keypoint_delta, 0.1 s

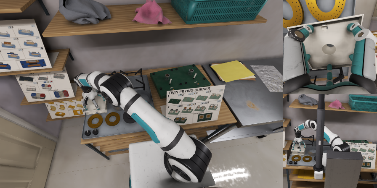R -368 798 510, 0 100 0, -57 0 82, 135, tips 0 -75 147, 75 -25 147, 43 62 148, -45 61 148, -72 -23 148. Base. Camera 895, 0 81 59, 100 0 0

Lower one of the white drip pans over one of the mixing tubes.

R531463498514500482487501518t500486496i500500500m510510496r494512496l486495496 B500500500
